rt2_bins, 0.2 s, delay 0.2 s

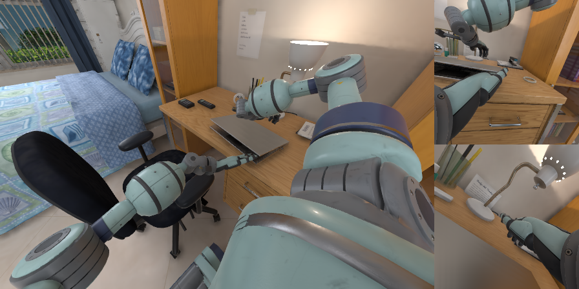R 376 -694 784, -23 -35 -91, -22 -89 39, 0, tips 65 95 80, 23 80 105, 5 84 111, -13 78 105. L 263 -373 750, -72 -26 -64, -15 96 -22, 28, tips 56 -104 74, 26 -141 100, 5 -153 102, -18 -145 97. Camera 107 -60 1206, 53 -54 -66, -70 -71 1

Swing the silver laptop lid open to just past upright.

0 128 128 128 128 128 128 254 128 128 128 128 128 128 128 128 128 128 128 128 134 125 121 120 102 125 177 128 128 128 128 128 127 128 128 128 128 128 128
